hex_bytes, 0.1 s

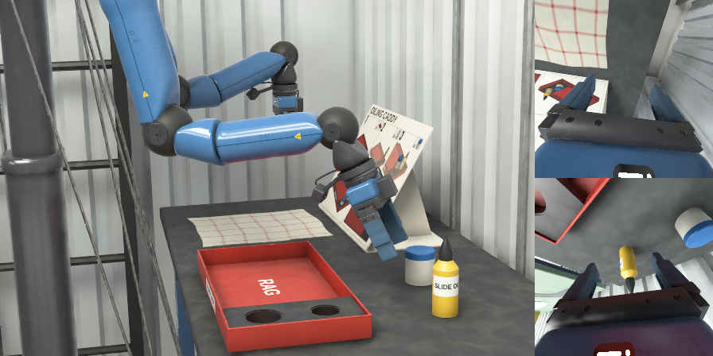R 206 434 1444, 42 90 -14, 32 0 95, 94. L 37 385 2228, 0 100 0, -17 0 99, 94. Base. Camera 557, -1 21 98, 100 3 0

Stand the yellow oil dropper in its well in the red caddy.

7E87FF829800800800000800800800800800800000800800800
